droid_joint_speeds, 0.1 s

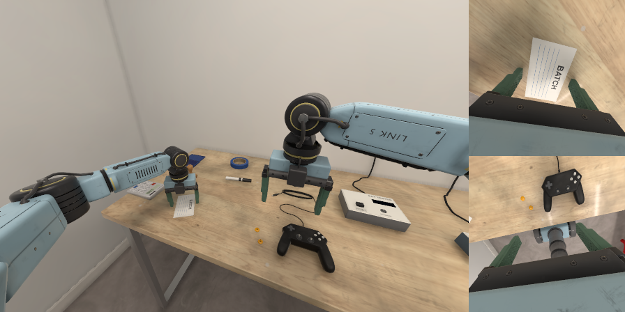R joints 102 12 -86 89 -79 97 -101, 422 9 215, 0 0 -100, 0 -100 0, 110. L joints 65 55 -68 80 76 -89 53, 500 401 20, 1 0 -100, 51 -86 0, 92. Torso joints 298. Camera 107 32 481, 84 32 -45, 35 -94 0

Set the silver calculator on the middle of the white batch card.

[0.00, 0.00, 0.00, 0.00, 0.00, 0.00, 0.00, 0.00, 0.21, 0.07, 0.11, 0.06, -0.03, -0.31, 0.48, 0.03, 0.000]
